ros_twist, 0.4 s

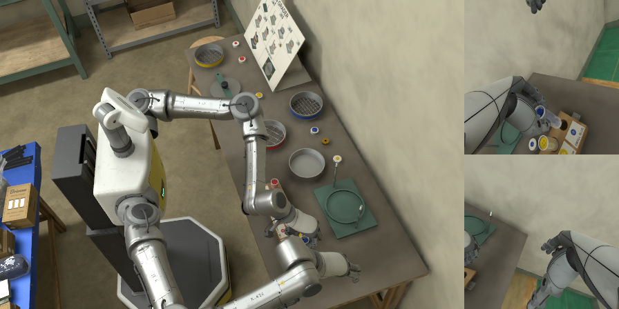R 622 -452 302, 0 0 -100, 100 0 0, 104, tips 9 -10 133, 25 112 135, 7 113 135, -11 113 131. L 586 -276 150, -1 1 -100, -95 32 1, 20, tips 15 -32 134, 25 -68 135, 7 -68 135, -11 -47 60. Base. Camera 428 -920 1597, -2 58 -81, 99 -10 -10

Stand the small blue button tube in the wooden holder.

right_twist: {linear: {x: 0.000, y: 0.001, z: 0.000}, angular: {x: 0.00, y: 0.00, z: 0.00}}
right_gripper: {position: 0.104}
right_thumb: {thumb_x: 0.000, thumb_y: 0.000, thumb_z: 0.000}
right_index: {index_x: 0.000, index_y: 0.000, index_z: 0.000}
right_middle: {middle_x: 0.000, middle_y: 0.000, middle_z: 0.000}
right_ring: {ring_x: 0.000, ring_y: 0.000, ring_z: 0.000}
left_twist: {linear: {x: 0.003, y: -0.010, z: -0.057}, angular: {x: -0.01, y: 0.00, z: 0.22}}
left_gripper: {position: 0.005}
left_thumb: {thumb_x: -0.002, thumb_y: 0.010, thumb_z: 0.003}
left_index: {index_x: 0.000, index_y: -0.004, index_z: 0.001}
left_middle: {middle_x: 0.000, middle_y: -0.004, middle_z: 0.001}
left_ring: {ring_x: 0.000, ring_y: 0.000, ring_z: 0.000}
cmd_vel: {linear: {x: 0.000, y: 0.000}, angular: {z: 0.000}}
